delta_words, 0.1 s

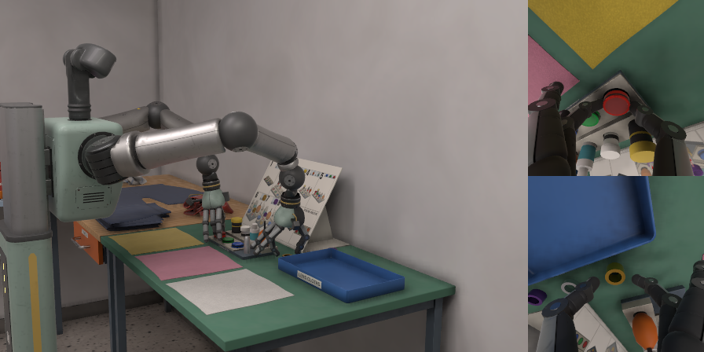R 73 529 1771, -4 99 14, -97 0 -26, 47, tips 0 -33 145, 23 103 129, 0 31 147, -23 102 129. L -148 529 1991, 17 99 -4, 21 0 98, 35, tips 0 28 145, 23 -81 144, 0 -24 146, -23 -78 145. Base. Camera 566, 0 17 99, 100 0 0

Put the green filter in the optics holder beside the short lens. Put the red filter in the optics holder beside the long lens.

R down 7 open 1t500499500i500500501m500501500r500499500 L down 2 tipaway 0 close 15t500491498i500500500m500513496r500500500 B500500500
